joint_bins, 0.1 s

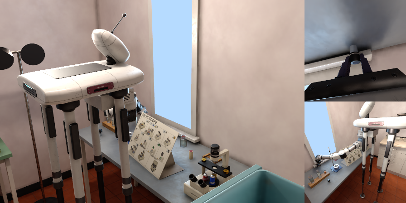R joints -81 75 88 56 86 52 -147, 768 514 61, 57 0 -82, 3 100 1, 29. Torso joints 673. Base. Camera -629 -1374 1026, 58 75 -33, 78 -62 -3

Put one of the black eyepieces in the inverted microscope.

127 135 126 133 127 134 133 53 128 128 128 128
